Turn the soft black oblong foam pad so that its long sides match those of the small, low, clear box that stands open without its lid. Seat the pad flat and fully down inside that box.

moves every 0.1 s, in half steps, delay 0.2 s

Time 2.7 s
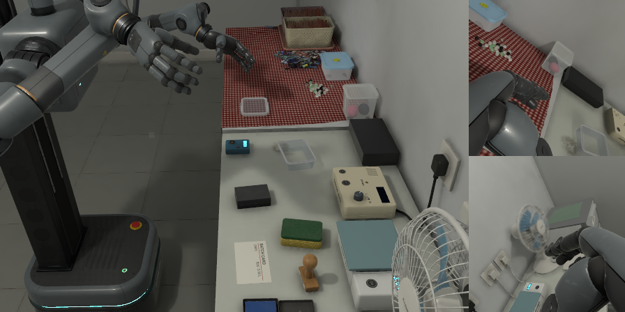C534 R479590468587548507508502400096t517487622i529606624m506607625r482607621e376616441 L498646599531540414415470456096t517513622i529394624m506393625r482393621e398648685

hold
R500502500
R503508497501500502500
R509522495502502506500e504506500
R514536493503504509500e513512501
R518550491505504513500e518522502
R523566492506502517500e520526503
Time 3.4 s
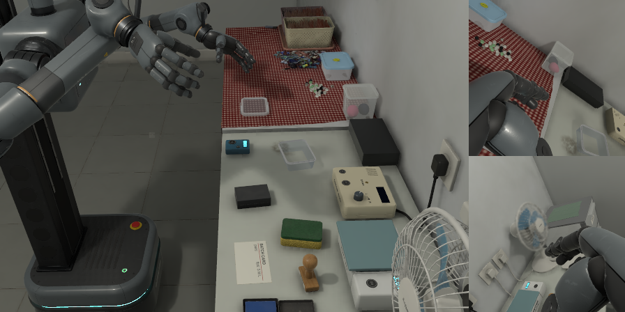C534 R481594467586551507506503400096t517487622i529606624m506607625r482607621e377618441 L498646599531540414415470456096t517513622i529394624m506393625r482393621e398648685

R524580495507502519500e521526505
R527588503506502521500e528528507
R527596509505502524500e533532509
R527604520503500526500e538532511
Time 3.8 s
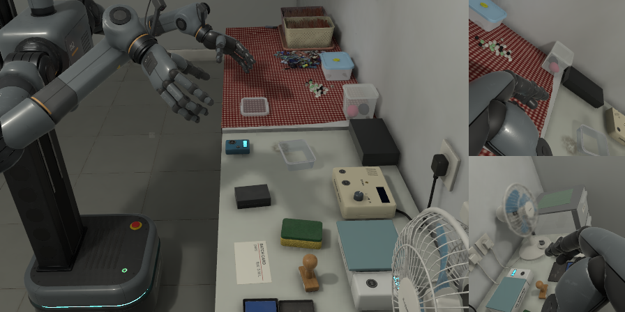C534 R486612466577563508503509400096t517487622i529606623m506607625r482607621e382624442 L498646598531540414415470456096t517513622i529394624m506393625r482393621e399648685

R526606529502498527500e541530513
R522608537500496528500e542530514
R519602544498494529500e545528517
R514598548495492527500e543524518
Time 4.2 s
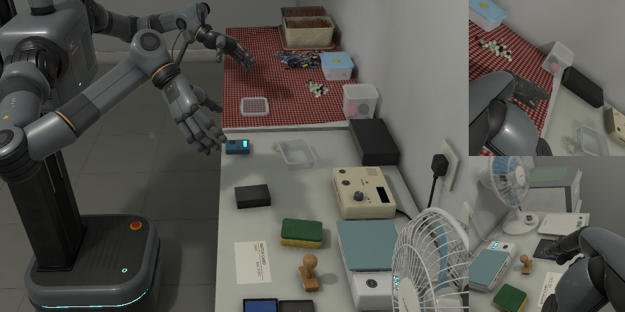C534 R491633470565576509502511401096t517487622i529606623m506607625r482607621e391630445 L498646598531540414416470456096t517513622i529394624m506393625r482393621e399648685

R508590550495492525500e541520519
R503580548491492522500e539516518
R500568547491490521500e536510517
R500558540492490518500e532510516
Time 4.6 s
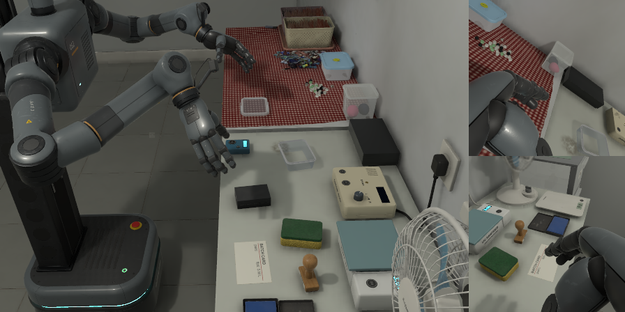C534 R493657482546588508506506400096t517487622i529606623m506607625r482607621e401635449 L498646599531540414416470456096t517513622i529394624m506393625r482393621e398648685

R499546532492492514500e525508514
R496536525493494509500e519504510
R497522516496496506500e511504507
R498510507e506502504
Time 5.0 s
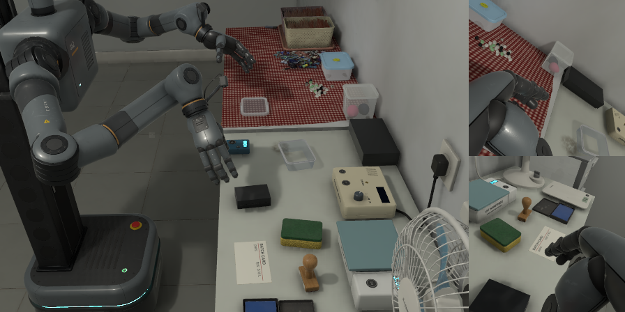C534 R493667489536593505511501401096t517487622i529606623m506607625r482607621e407636452 L498646599531540414415470456096t517513622i529394624m506393625r482393621e399648685

R499504503
hold
hold
R512510498t500502501i500498501m500497500r500497500
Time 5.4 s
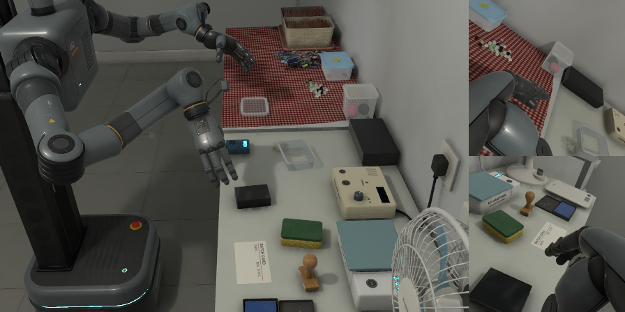C534 R493669490534594504512500401096t517487622i529606623m506607625r482607621e407637452 L498646599530540414415470456096t517513622i529394624m506393625r482393621e399648685

R524526495t500508502i500496501m500498500r501494500
R534542494t500502501i500498501m500498500r500498500
R535552491498500501500t500504501i500495501m500495500r500495500
R530554493t500503500i500495500r500496500
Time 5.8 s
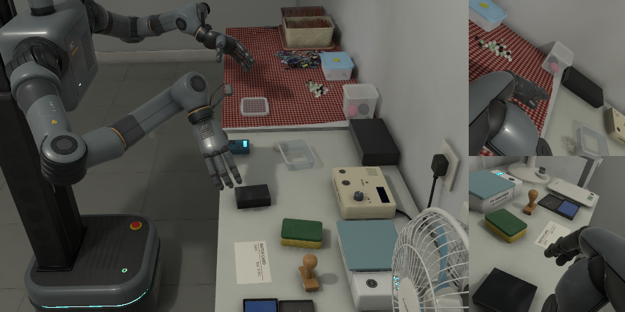C534 R497674489534594504512500401095t517492623i529603624m506605625r482602621e409639454 L498646599530540414415470456096t517513622i529394624m506393625r482393621e399648685

R520554497500500500500t500507500i499494500m500495500r500495500
R512550498i500496500m500495500r500495500e503512508
R506542498t500505500i500495500m500495500r500495500
R502530499t500504500i500495500m500495500r500495500
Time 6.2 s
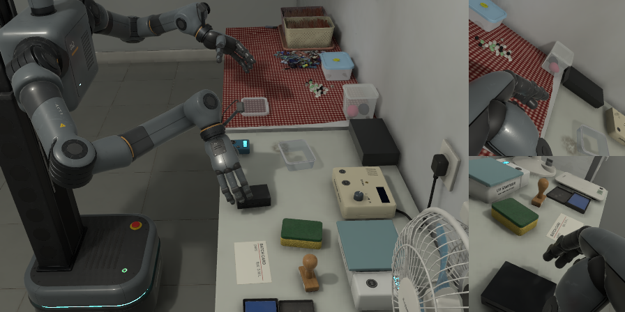C534 R502686488534594504512500401083t517498623i528596625m506599625r483597621e411643457 L498646599531540414416470456096t517513622i529394624m506393625r482393621e399648685

R500522500i500499500m500499500
R500510500t500511500i500496500m500497500
R500504500t499500500i500499500m500497500
Rt500498500
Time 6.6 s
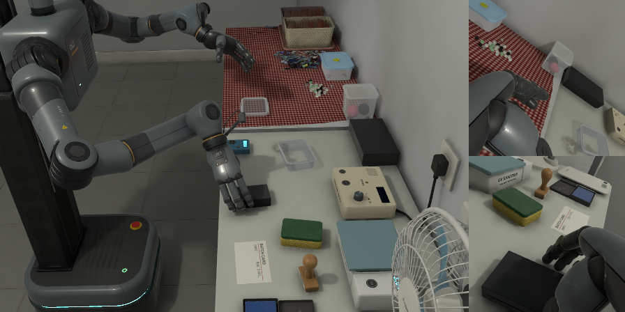C534 R503691488534594504512500401074t517503624i528592625m506595625r483593621e410645458 L498646599530540414415470456096t517513622i529394624m506393625r482393621e399648685

Ri500501500
Rt500498500
hold
hold
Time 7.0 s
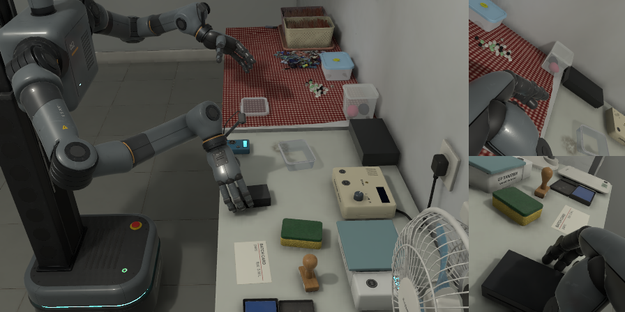C534 R503691488534594504512500401073t517502624i528591625m506592625r483592621e410645458 L498646599530540414415470456096t517513622i529394624m506393625r482393621e399648685

hold
hold
hold
hold
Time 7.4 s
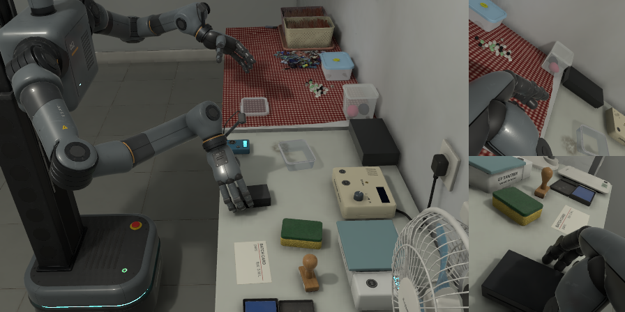C534 R503691488534594504512500401074t517501624i528591625m506592625r483592621e410645458 L498646599530540414415470456096t517513622i529394624m506393625r482393621e399648685

hold
hold
hold
Rt500504500i500497500m500496500r500496500
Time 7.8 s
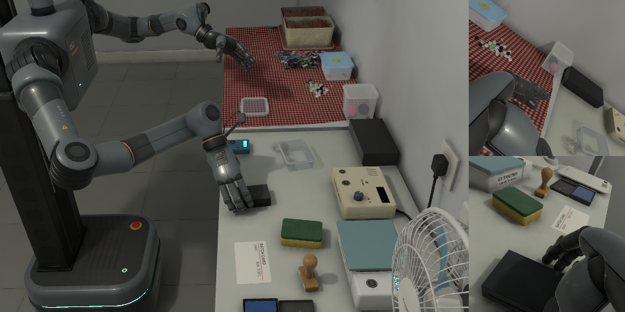C534 R503691488534594504512500401074t517501624i528591625m506592625r483592621e410645458 L498646599530540414415470456096t517513622i529394624m506393625r482393621e399648685

Rt500510500i499491500m500490500r501491500
Rt500512500i499489500m500488500r501488500
Rt500502500i500499500m500499500r501494500
Rt500506500i500498500m500499500r500494500
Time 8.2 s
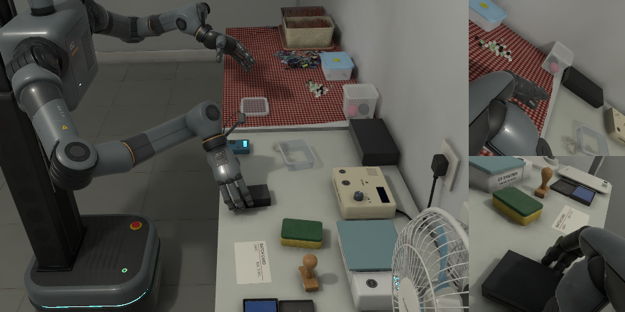C534 R503691488534594504512500401055t517511624i527582625m506582625r484582621e410645458 L498646599530540414415470456096t517513622i529394624m506393625r482393621e399648685

Rt500510499i500496499m500497499r500496500
R500494500t501511499i499493499
R503478501t501510499i500494500m500495500r500497500
R506464504498494501500t501508499i500494500m500495500r500496500
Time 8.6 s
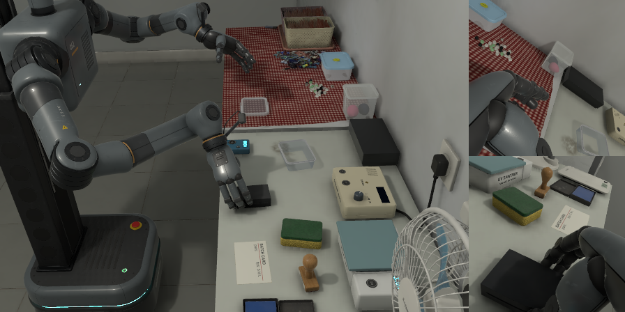C534 R503691488534594504512500401048t517516623i527580624m506582624r485578621e410644458 L498646599530540414415470456096t517513622i529394624m506393625r482393621e399648685

R507460508497482503500m500495500r500496500
R511460513495474504500t500504500m500495500r500496500
R518462519493468505500t500502500r500497500
R524464523493464505500t500501500r500497500e513470495
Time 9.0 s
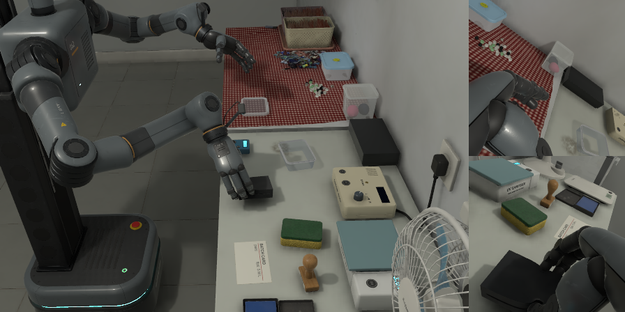C534 R504683490532595505523498403041t517520623i526577624m506578624r485574621e411641456 L498646599530540414415470456096t517513622i529394624m506393625r482393621e399648685

R527468526493464505500
R529470527493464505500t500501500i500499500r500498500
R531474531494464507500
R531476533491464505500t500501500
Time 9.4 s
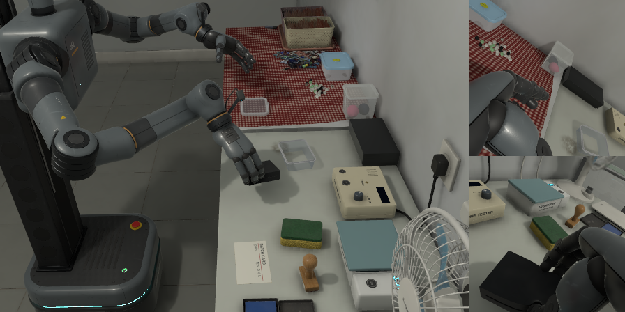C534 R510676496526596508548494413042t517518623i526576624m506577625r485571621e414636456 L498646599530540414415470456096t517513622i529394624m506393625r482393621e399648685

R531482533493464505500
R531484533493464505500
R534484534493466505500
R535488536493466505500t500502500
